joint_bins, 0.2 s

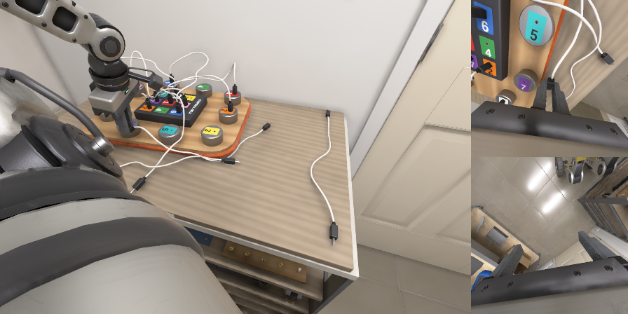R joints -6 116 28 105 -60 101 -154, 343 -381 292, 0 0 -100, 0 100 0, 110. L joints 20 138 -61 118 108 -47 123, 182 572 113, -4 22 -97, -75 -65 -12, 12. Torso joints 346. Base. Head 49 44. Camera 95 62 424, 48 55 -69, 75 -66 0

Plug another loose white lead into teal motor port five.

128 128 128 128 128 128 128 255 169 130 106 118 164 123 90 0 128 128 128 128 128 128
